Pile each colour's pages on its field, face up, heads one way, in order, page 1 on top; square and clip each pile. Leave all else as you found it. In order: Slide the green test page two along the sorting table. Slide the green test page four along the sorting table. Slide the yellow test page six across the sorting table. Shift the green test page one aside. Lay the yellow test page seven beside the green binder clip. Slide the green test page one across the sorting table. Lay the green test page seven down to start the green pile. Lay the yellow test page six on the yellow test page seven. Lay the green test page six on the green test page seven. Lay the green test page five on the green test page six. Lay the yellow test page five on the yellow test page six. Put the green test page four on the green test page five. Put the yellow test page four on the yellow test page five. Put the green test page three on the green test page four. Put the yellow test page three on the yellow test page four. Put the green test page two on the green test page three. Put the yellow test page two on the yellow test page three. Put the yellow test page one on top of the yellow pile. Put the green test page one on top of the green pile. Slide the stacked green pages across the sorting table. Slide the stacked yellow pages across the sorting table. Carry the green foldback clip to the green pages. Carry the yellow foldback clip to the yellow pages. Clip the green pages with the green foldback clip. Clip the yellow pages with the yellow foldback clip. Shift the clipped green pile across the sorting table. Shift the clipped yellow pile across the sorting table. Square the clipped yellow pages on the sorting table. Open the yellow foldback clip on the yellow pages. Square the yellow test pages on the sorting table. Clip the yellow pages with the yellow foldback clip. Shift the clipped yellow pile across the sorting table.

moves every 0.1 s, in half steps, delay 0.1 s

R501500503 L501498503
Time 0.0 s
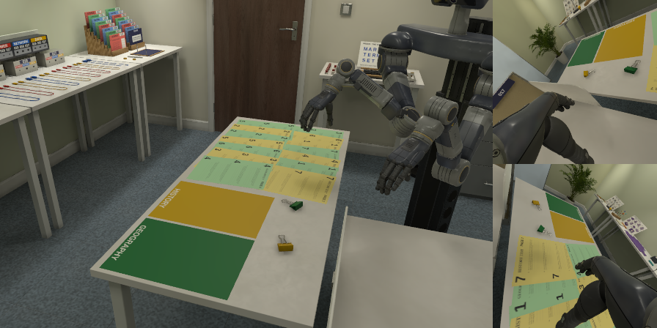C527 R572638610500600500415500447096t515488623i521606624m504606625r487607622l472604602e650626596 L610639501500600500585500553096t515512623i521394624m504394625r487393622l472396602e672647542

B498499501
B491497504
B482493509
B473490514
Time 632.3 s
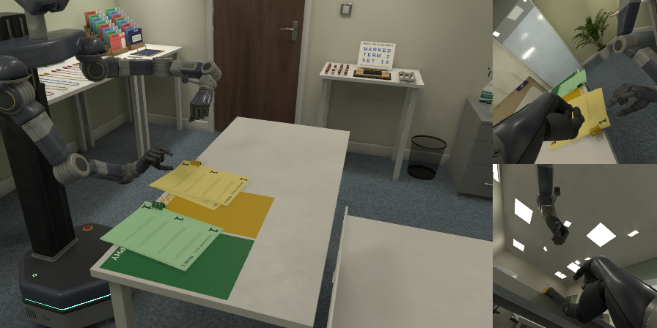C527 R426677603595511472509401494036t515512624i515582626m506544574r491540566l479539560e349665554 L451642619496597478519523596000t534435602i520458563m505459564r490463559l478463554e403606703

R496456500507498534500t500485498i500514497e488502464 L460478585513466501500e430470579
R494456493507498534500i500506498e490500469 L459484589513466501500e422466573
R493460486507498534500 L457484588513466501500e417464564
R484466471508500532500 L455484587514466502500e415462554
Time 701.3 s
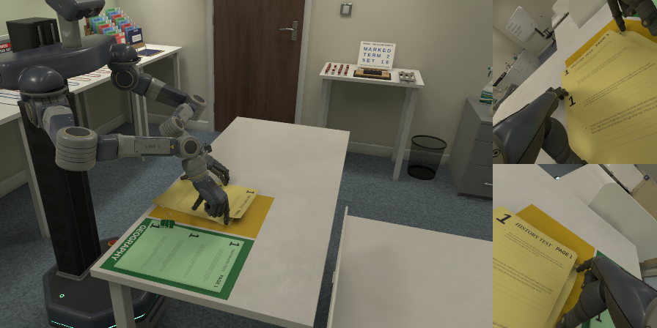C527 R476677509482598507591519463070t515488623i515600625m506544574r491540566l479539560e397604471 L464683569502600505402501518096t515536606i521370607m504370608r488369604l469375583e446637650

Ri501494502
Ri502494502
Lt499499501
hold
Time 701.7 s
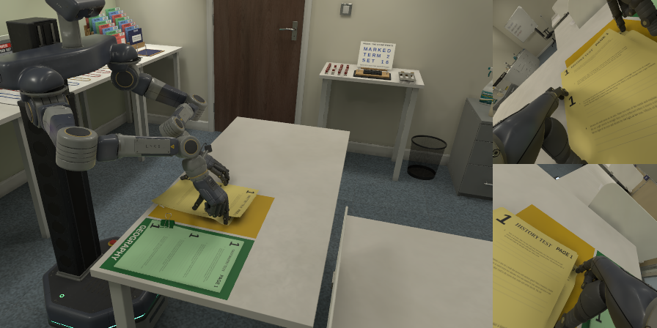C527 R476677510482598507591519463068t515488623i516598626m506544574r491540566l479539560e397604471 L464683570502600505402501518096t515536606i521370607m504370608r488369604l469375583e446637650

Li500500499
Ri501497500
Ri500498500
R493506501i500499500
R489506500 Lt500499501i500500501
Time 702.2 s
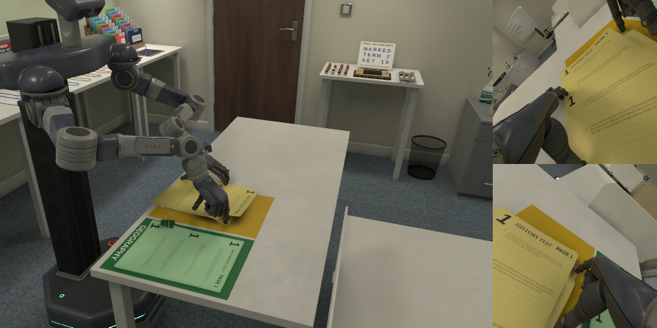C527 R476677510482598507591519464068t515488623i516597626m506544574r491540566l479539560e397604471 L464683569502600505402501518096t515536606i521370606m504370608r488369604l469375583e446637650

R486506496
R485504495
R485504495
R485506494 Lt501499501
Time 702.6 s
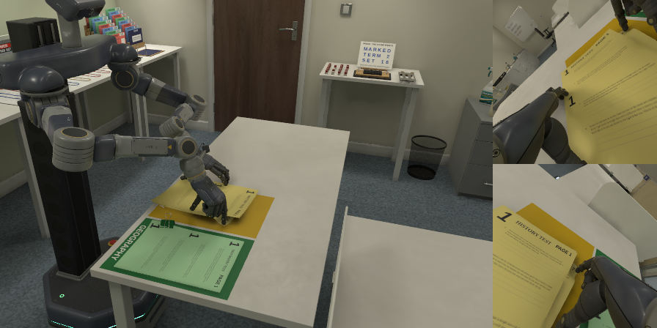C527 R474677509482598507591519464069t515488623i516599626m506544574r491540566l479539560e396604470 L464683570502600505402501518096t514536606i521370607m504370608r488369604l469375583e446637650

R485506494i499497500
R485504495
R486504496
Ri499497501
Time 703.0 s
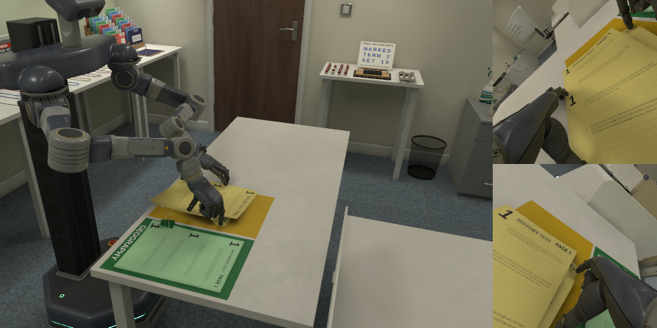C527 R472677507482598507591519464068t515488623i515598625m506544574r491540566l479539560e394604469 L464683570502600505402501518096t515536606i521370607m504370608r488369604l469375583e446637650

Ri500496501
hold
Ri500496501
hold
Ri500496501 Lt501499501
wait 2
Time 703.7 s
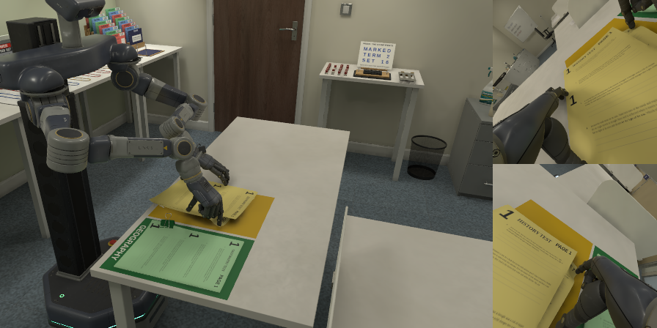C527 R472677507482598507591519464067t515488623i515596626m506544574r491540566l479539560e393604468 L464683570502600505402501518096t515536606i521370607m504370608r488369604l469375583e446637650

Ri500497500
hold
Ri500498500
hold
hold
Ri501498501 Lt501499501
Ri501497501
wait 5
Ri501498500
hold
hold
hold
Ri500498501 Lt502499501
Ri500497501
hold
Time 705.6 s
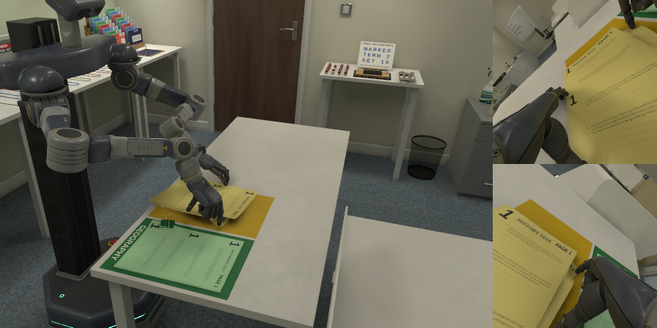C527 R472677507482598507591519464067t515488623i516596626m506544574r491540566l479539560e393604468 L464683570502600505402501518096t515536606i521370607m504370608r488369604l469375583e446637650

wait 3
R495498502 Lt501499501
R495490502e504486502
R492476499i501499500e495478496
R487466499i500505499e492482494
